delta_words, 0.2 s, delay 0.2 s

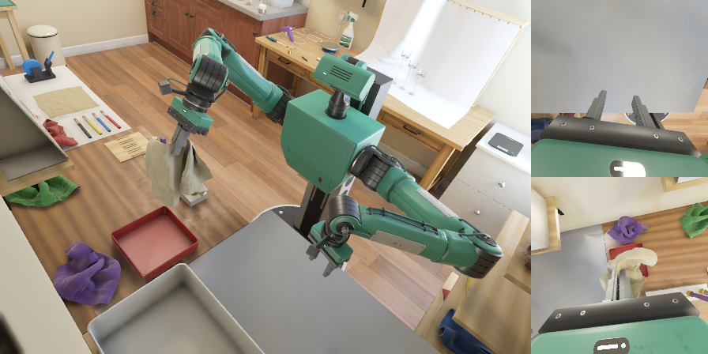R -157 542 662, -35 87 -34, -70 0 71, 2. L 260 755 497, -1 100 0, -57 0 82, 48. Base. Camera 1727, 10 67 74, 99 -14 0

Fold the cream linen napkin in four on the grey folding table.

R right 0 tipaway 0 close 2 L right 0 B499508500
